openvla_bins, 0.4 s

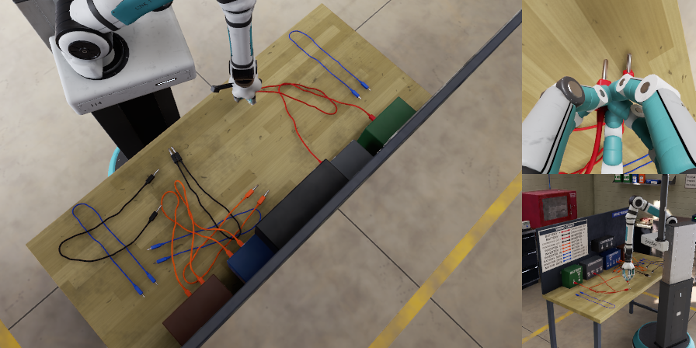R -51 -282 1424, 0 9 100, 65 -76 7, 2, tips 0 -7 143, 10 -3 144, 4 5 142, -3 13 146, -15 -9 146. Base. Camera 1351, 4 -31 -95

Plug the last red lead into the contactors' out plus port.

123 134 125 81 122 97 0 128 128 128 128 128 128 128 128 128 128 128 128 128 128 128 128 128 128
